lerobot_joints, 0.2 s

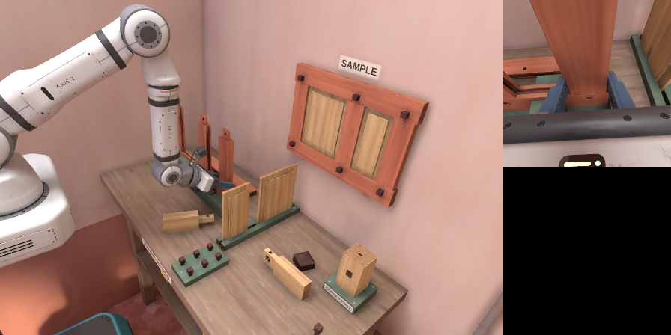R joints 9 55 128 -12 -64 -1, 619 -49 897, 88 5 -48, 5 -100 0, 50. Torso joints 608. Base. Camera 148 -809 1503, 52 68 -52, 81 -58 5
{"j1.pos": 9.2, "j2.pos": 55.1, "j3.pos": 127.9, "j4.pos": -11.9, "j5.pos": -64.2, "j6.pos": -0.8, "grip.pos": 45, "t1.pos": 607.8, "forward.pos": 0.0, "left.pos": 0.0, "turn_left.pos": 0.0}

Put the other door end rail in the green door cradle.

{"j1.pos": 9.2, "j2.pos": 55.0, "j3.pos": 127.8, "j4.pos": -12.0, "j5.pos": -63.6, "j6.pos": -0.5, "grip.pos": 59, "t1.pos": 607.6, "forward.pos": -0.1, "left.pos": 0.0, "turn_left.pos": 0.0}
